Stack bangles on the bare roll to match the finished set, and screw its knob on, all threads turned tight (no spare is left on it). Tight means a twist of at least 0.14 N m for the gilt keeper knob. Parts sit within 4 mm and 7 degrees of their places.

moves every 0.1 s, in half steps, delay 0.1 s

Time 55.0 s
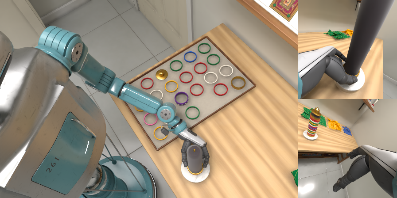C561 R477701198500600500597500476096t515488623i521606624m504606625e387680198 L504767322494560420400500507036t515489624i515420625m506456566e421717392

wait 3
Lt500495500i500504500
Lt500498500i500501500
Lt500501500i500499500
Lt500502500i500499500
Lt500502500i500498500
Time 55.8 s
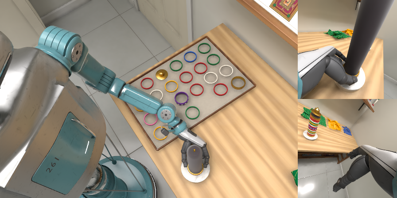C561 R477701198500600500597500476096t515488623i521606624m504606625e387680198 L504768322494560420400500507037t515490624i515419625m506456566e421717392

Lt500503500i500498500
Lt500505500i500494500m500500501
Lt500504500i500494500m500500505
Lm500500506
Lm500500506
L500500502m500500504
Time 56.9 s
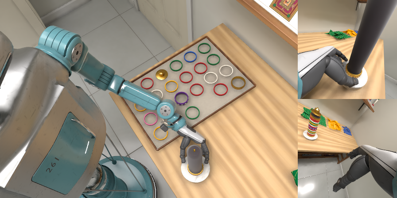C561 R477701198500600500597500476096t515488623i521606624m504606625e387680198 L503767327494560420400500507046t515495624i515411625m506457574e420715396

L459494592500496500500
L452496596
L450496596498496500500
L449498593
L447500593500496500500
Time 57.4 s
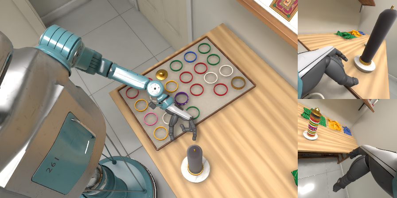C561 R477701198500600500597500476096t515488623i521606624m504606625e387680198 L492765350497560420400500504046t515495624i515411625m506457574e407709410

L449500593
L448500595500496500500
L448500595
L448498595500496500500
L448498595500496500500
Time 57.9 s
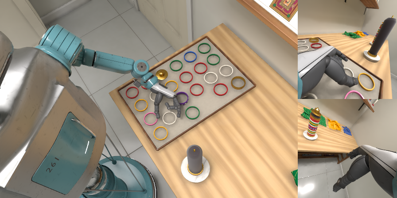C561 R477701198500600500597500476096t515488623i521606624m504606625e387680198 L478765375499560420400500501046t515495624i515411625m506457574e393702415

L448500595500496502500
L450500596500494502500
L452500596500494500500
L452500596500494500500
L455500594500494500500
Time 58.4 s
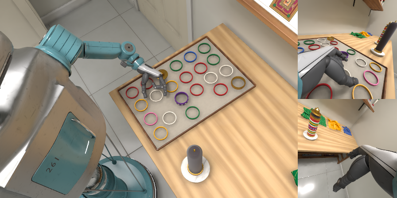C561 R477701198500600500597500476096t515488623i521606624m504606625e387680198 L465764400503560420400500496046t515495624i515411625m506457574e386697417

L462504585500494500500
L469508571500494500500
L479512550
L487516529500496502500
L495512512
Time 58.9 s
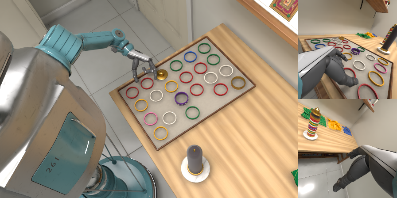C561 R477701198500600500597500476096t515488623i521606624m504606625e387680198 L456766421507560420400500491046t515495624i515411625m506457574e388695420

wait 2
L500500500
hold
L502502498
L503506492
L503514492
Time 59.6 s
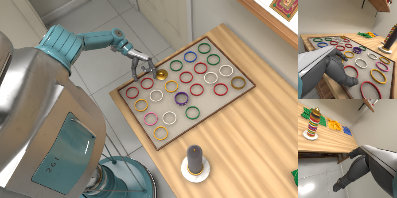C561 R477701198500600500597500476096t515488623i521606624m504606625e387680198 L455767422508560421401500490046t515495624i515411625m506457574e390696420

L502524496
L502530498
L500528500
L500520500
hold
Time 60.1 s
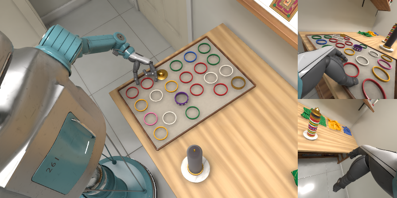C561 R477701198500600500597500476096t515488623i521606624m504606625e387680198 L456773421508560420401500490046t516495624i515412626m506457574e395700419

L498506498500500500500
hold
Lt498500500
Lt498497500i499502500
L500506498t498491500i499508500
Lt498488500i499511500
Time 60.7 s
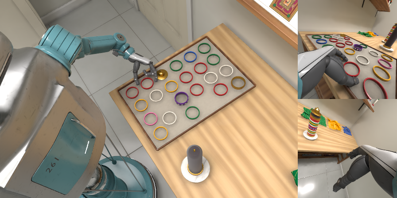C561 R477701198500600500597500476096t515488623i521606624m504606625e387680198 L456774421508560420401500490045t517495624i516412626m506457574e395700419

Li499511500
Lt498497500i499503500m500500499
Lt498496500i499505500m500500497
hold
Lm500500497
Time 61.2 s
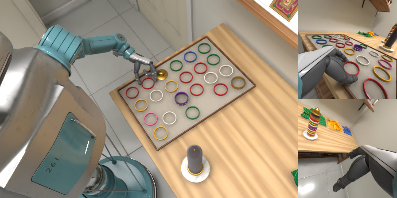C561 R477701198500600500597500476096t515488623i521606624m504606625e387680198 L456774421509560420401501490035t517487625i516416626m506457572e396700418

Li500506499m500500497
hold
Lt498495499i500506499m500500497
hold
L496498498t497494499i499507500m500500497
L498484498e477484508
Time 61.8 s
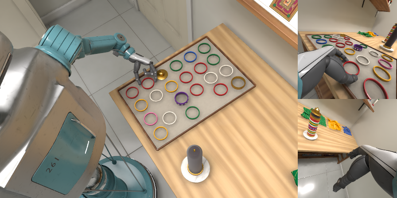C561 R477701198500600500597500476096t515488623i521606624m504606625e387680198 L456774421508560420401500490035t518487624i516417625m506456567e396700419

L501462494e463474510
L505444488t501494500m500499499
L513430475500502500500
L522420460
L530416445500502500500
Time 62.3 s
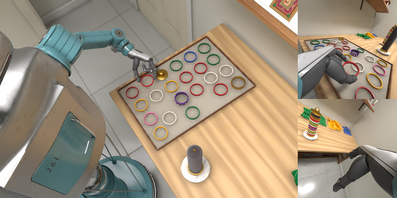C561 R477701198500600500597500476096t515488623i521606624m504606625e387680198 L458761417507560421400500491035t516487624i515418625m506456565e386694420

L533420435500502500500
L535426427498504498500
L538432423498504498500
L540438420498504500500e494494501
L540442418498504500500e501512490
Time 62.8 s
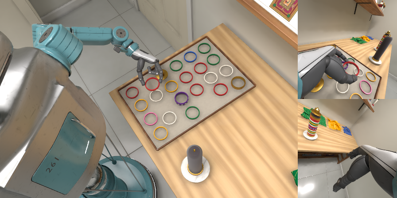C561 R477701198500600500597500476096t515488623i521606624m504606625e387680198 L467741399505561421400500493035t516487624i515418625m506456565e377685422

L542446416e510510499
L542448416500502500500e522500518
L543450414500504500500e535496530
L543452414e547498533
L541456412498502500500e556508526
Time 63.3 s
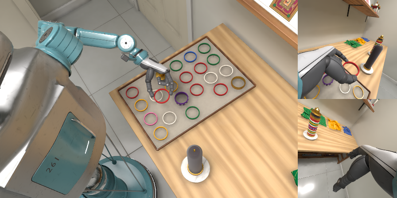C561 R477701198500600500597500476096t515488623i521606624m504606625e387680198 L478728377502561421400500497035t516487624i515418625m506456565e382685425

L541458410498502500500e558530508
L543458410e562552486
L543460410e564566466
L543462410500500500500e569572453
L541464408
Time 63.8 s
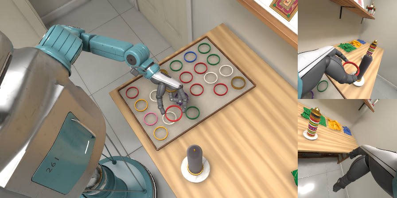C561 R477701198500600500597500476096t515488623i521606624m504606625e387680198 L489717353501560420400500498035t516487624i515418625m506456565e397695425

L541468408
L541470406
L539476411
L534482421
L526494440
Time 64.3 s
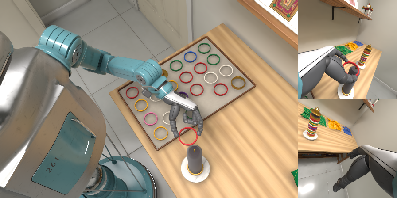C561 R477701198500600500597500476096t515488623i521606624m504606625e387680198 L500709329501560420400500498035t516487624i515418625m506456565e418710408

L516504459
L508508479
hold
hold
L500502500
hold
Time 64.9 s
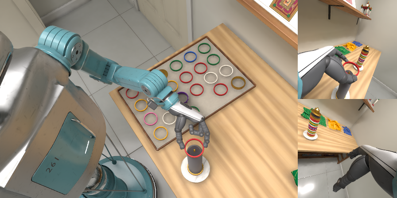C561 R477701198500600500597500476096t515488623i521606624m504606625e387680198 L503710322501560420400500498035t516487624i515418625m506456565e425714399

L500502500
L500510502500498500500
L502520502
L500528500
L500536500
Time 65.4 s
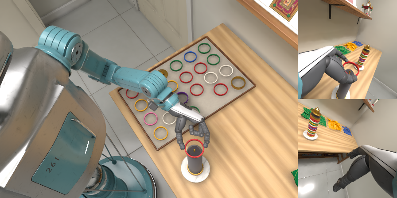C561 R477701198500600500597500476096t515488623i521606624m504606625e387680198 L503712322502560420400500497035t516487624i515418625m506456565e424714399

L500542500
L500546500t502493500
L500552500
L500560500
L500576500
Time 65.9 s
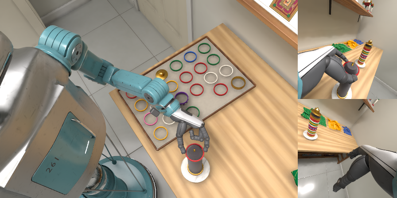C561 R477701198500600500597500476096t515488623i521606624m504606625e387680198 L503723322502560420400500497034t517486625i515418625m506456565e419714400

L500588500
L500596500
L500598500
L500596500
L500590500t499494499
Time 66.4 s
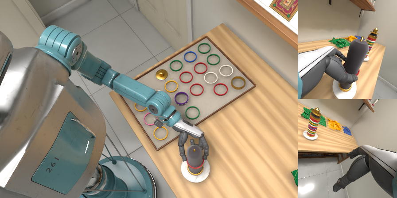C561 R477701198500600500597500476096t515488623i521606624m504606625e387680198 L503746322502560420400500498034t517486625i515418625m506456565e417714400

L500576500
L500560500
L502540502
L500524502
L500510502
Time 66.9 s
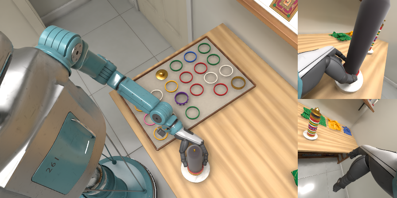C561 R477701198500600500597500476096t515488623i521606624m504606625e387680198 L503764322502560420400500497035t516486624i515418625m506456565e423714401

L500502500
hold
hold
hold
hold
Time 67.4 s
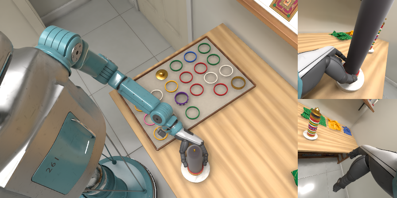C561 R477701198500600500597500476096t515488623i521606624m504606625e387680198 L503765322502560420400500497035t516486624i515418625m506456565e423713401

L500502498
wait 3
Lt500497500i500503500
Lt500501500i500501500
Li500499500
Lt500501500i500498500
Lt500502500i500497500
Lt500503500i500497500
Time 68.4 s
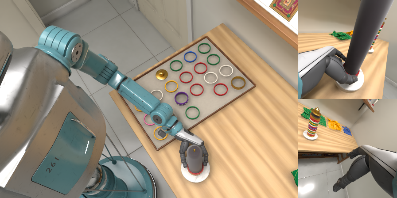C561 R477701198500600500597500476096t515488623i521606624m504606625e387680198 L503766322502560420400500497038t516489624i515416625m506456565e423714401

Lt499507500i500495500m500501503
Lm500500506
Lm500500506
Lm500500505
L500492500m500500503
L500480502m500500502
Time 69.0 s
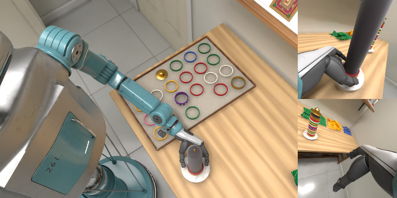C561 R477701198500600500597500476096t515488623i521606624m504606625e387680198 L503766322502560420400500497047t515495624i515411625m506456572e423714401

L499464508500502500500
L501444514m500500501
L500426522500506500500
L499412532500510500500
L495414550500514500500
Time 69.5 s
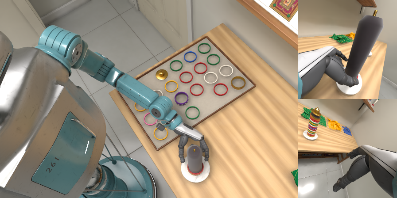C561 R477701198500600500597500476096t515488623i521606624m504606625e387680198 L503754325501560420400500499047t515496624i515411625m506456574e420712404

L489426569500520500500
L482450579498524500500
L474474578498522500500e544388607
L470494577500516500500e513414574
L462508581500514500500e468458539
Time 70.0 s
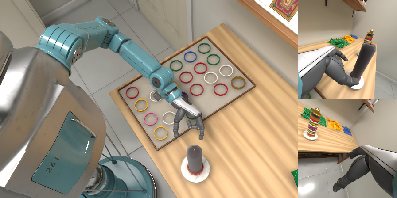C561 R477701198500600500597500476096t515488623i521606624m504606625e387680198 L499738342487560421401500516047t515496624i515411625m506456574e429692430

L454516584500514502500e430494513
L447520585498512500500e414510498
L441526585498510500500
L440532582500508500500
L438534580500508500500
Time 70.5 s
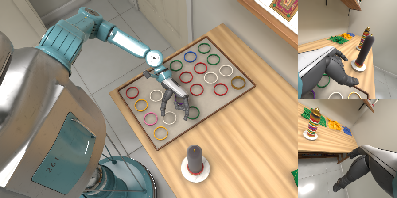C561 R477701198500600500597500476096t515488623i521606624m504606625e387680198 L484743366478560423404500527047t515496624i515411625m506456574e409688434

L436536578
L432536578
L430536576e453494489
L430536574e461494490
L429538571e465496489
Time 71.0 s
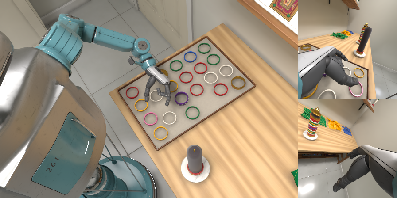C561 R477701198500600500597500476096t515488623i521606624m504606625e387680198 L468751384476560424405500530047t515496624i515411625m506456574e397687431

L427538569500498500500e467498487
L425536567500496500500
L425536565500494502500
L432536558
L443534547502496500500
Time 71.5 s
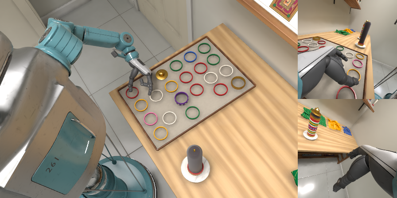C561 R477701198500600500597500476096t515488623i521606624m504606625e387680198 L449761402479560423404500527047t515496624i515411625m506456574e388687427

L461530532
L474524518
L489514507
hold
hold
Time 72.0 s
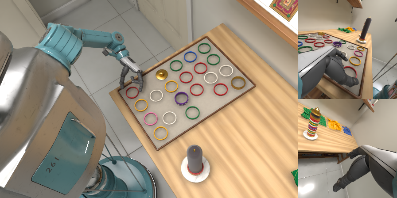C561 R477701198500600500597500476096t515488623i521606624m504606625e387680198 L439767410480560423403500525047t515496624i515411625m506456574e388690425

hold
L500516502
L500532502
L502534502
L502524500
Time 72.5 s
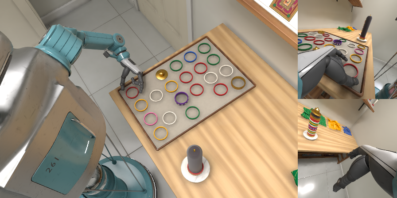C561 R477701198500600500597500476096t515488623i521606624m504606625e387680198 L439772410480560423403500525047t515496624i515411625m506456574e391692424

L500514500
hold
Lt498500500
L498504498500500502500t497500500
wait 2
Lt498495500i499506500
Lt498489500i499511500
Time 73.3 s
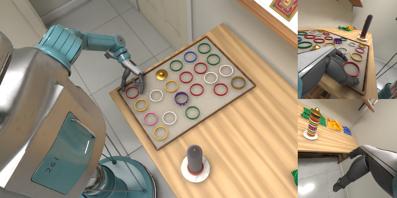C561 R477701198500600500597500476096t515488623i521606624m504606625e387680198 L439773411480560422403500525047t517495625i516411625m506456574e394694424

Li499512500
Lt498500500i499501500
Lt498497500i499505500m500500499
Lt499496500i500506500m500500497
hold
Lt498495499m500500497
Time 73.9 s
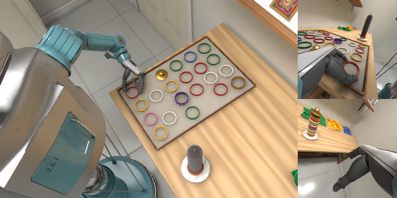C561 R477701198500600500597500476096t515488623i521606624m504606625e387680198 L440773410480560422403500525036t517488625i516417626m506456572e394694424

Li499506499m500500497
hold
Lt498495500i499507500m500500497
L498502500
L500490500m500500497
L502476496
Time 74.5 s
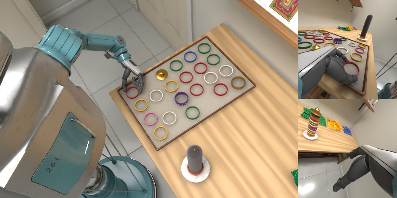C561 R477701198500600500597500476096t515488623i521606624m504606625e387680198 L439773410480560423403500525035t516487625i516418626m506456567e394694424

L509456489e468466517
L518442480t501494499
L533430467
L547426454
L552428443500498500500
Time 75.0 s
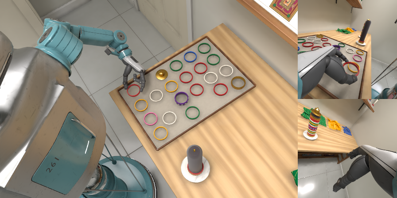C561 R477701198500600500597500476096t515488623i521606624m504606625e387680198 L445760405479560423403499525035t516487624i515419626m506456565e386686427

L554432439498496500500e484484500
L557436435498496498500e488496495
L557438433498496498500e493508491
L555442431500494500500e502506498
L555444429500494500500e514502505
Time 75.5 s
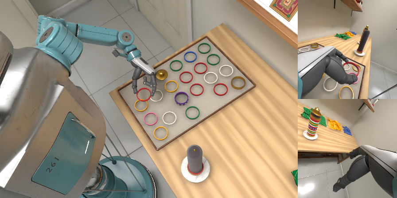C561 R477701198500600500597500476096t515488623i521606624m504606625e387680198 L461741387482560422402499522035t516487624i515419626m506456565e383683428

L555444427498494500500e520510504
L555446427498494500500e527514507
L554448425500492500500
L554448423500492500500
L552450423498492500500
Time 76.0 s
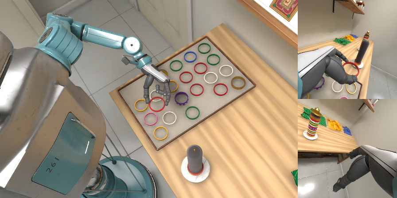C561 R477701198500600500597500476096t515488623i521606624m504606625e387680198 L474728369486561422401499517035t516487624i515419626m506456565e389684431

L550452421498492500500
L550454419500492500500e567534495
L550456419500492500500e561562468
L550458419500490500500
L550460417500488500500
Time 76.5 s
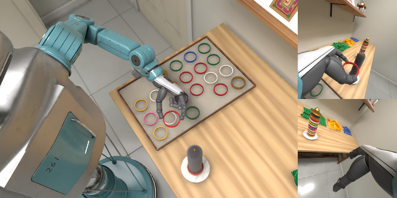C561 R477701198500600500597500476096t515488623i521606624m504606625e387680198 L488716348491560421401500511035t516487624i515419626m506456565e407690432

L551462415500488500500
L549466414500490500500
L544476424500490500500
L537488435500492500500
L525502454498494500500
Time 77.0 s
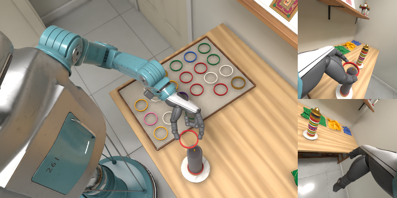C561 R477701198500600500597500476096t515488623i521606624m504606625e387680198 L500708327498560420400499502035t516487624i515419626m506456565e425708413

L515512473498494498500
L505510488500496498500
hold
L500502500
hold
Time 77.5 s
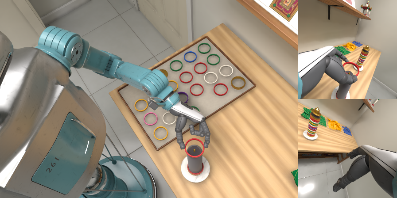C561 R477701198500600500597500476096t515488623i521606624m504606625e387680198 L503710322501560420400500499035t516487624i515419626m506456565e428712404

hold
hold
L498508500
L498520500
L498530500
L500536500
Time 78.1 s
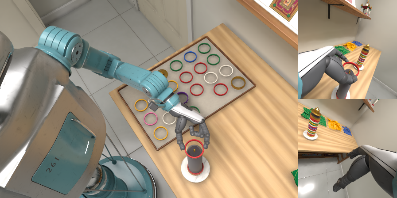C561 R477701198500600500597500476096t515488623i521606624m504606625e387680198 L503713321501560420400500499035t516487624i515419626m506456565e426712404

L500542502
L500546502
L500552500
L500560500
L500570500
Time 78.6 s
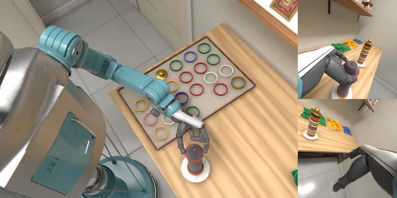C561 R477701198500600500597500476096t515488623i521606624m504606625e387680198 L503725322501560420400500499035t516487624i515419626m506456565e423712405

L500582500
L500592500
L500594500
L500590500
L500584500
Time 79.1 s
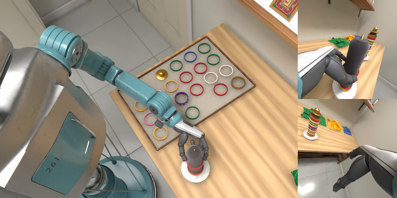C561 R477701198500600500597500476096t515488623i521606624m504606625e387680198 L503749322501560420400500499035t516487624i515419626m506456565e421713404

L500570500
L500556502
L500538502
L500524500
hold
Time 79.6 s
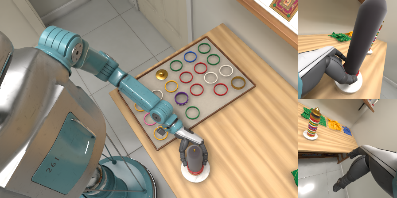C561 R477701198500600500597500476096t515488623i521606624m504606625e387680198 L503762322501560420400500499035t516487624i515419626m506456565e424712403

L500504500
L500500500
hold
hold
Lt501497500i500503500
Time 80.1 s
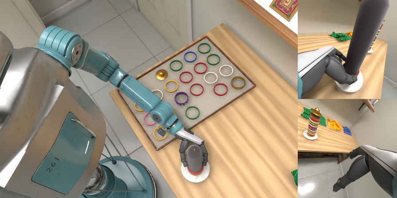C561 R477701198500600500597500476096t515488623i521606624m504606625e387680198 L503763322501560420400500499035t516487624i515419626m506456565e425713403

Lt501500500i500501500
Lt500501500i500499500
Lt499502500i500498500
Lt499502500i500497500
Lt500503500i500497500
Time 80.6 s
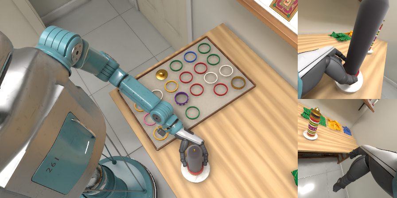C561 R477701198500600500597500476096t515488623i521606624m504606625e387680198 L503763322501560420400500499038t516489624i515417626m506456565e425713403

Lt500506500i500495500m500500503
Lm500500506
Lm500500506
Lt499502500m500500505
L500494502
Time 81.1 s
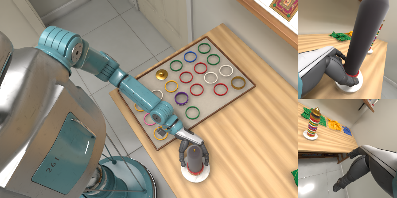C561 R477701198500600500597500476096t515488623i521606624m504606625e387680198 L503763322501560420400500499046t516495624i515412626m506456571e425713403

L500482504m500500502
L501464508500502500500
L503446514500504500500
L504428520500508500500
L505412527500514500500
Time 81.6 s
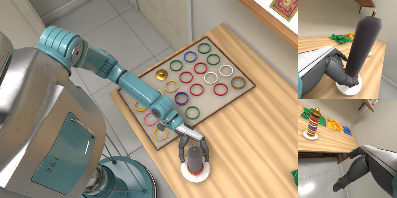C561 R477701198500600500597500476096t515488623i521606624m504606625e387680198 L503754324500560420400500501047t515496624i515412626m506456574e424711406

L507404533500520500500
L506408541500528500500
L501430546498532502500
L495464552498528502500e565392577
L492488560500522500500e525428549
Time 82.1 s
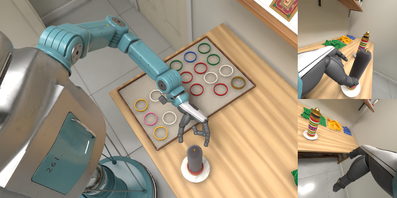C561 R477701198500600500597500476096t515488623i521606624m504606625e387680198 L503733334482560422403500522047t515496624i515412626m506456574e438693427

L482510565500518500500e481474526
L471530571500514500500
L461550574498510500500
L459560574498506500500
L459564570
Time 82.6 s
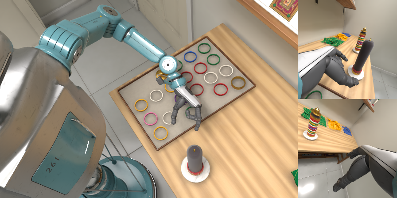C561 R477701198500600500597500476096t515488623i521606624m504606625e387680198 L496740352472560425406500534047t515496624i515412626m506456574e432686434

L459566568
L457570568
L457570566
L460566558
L467560549
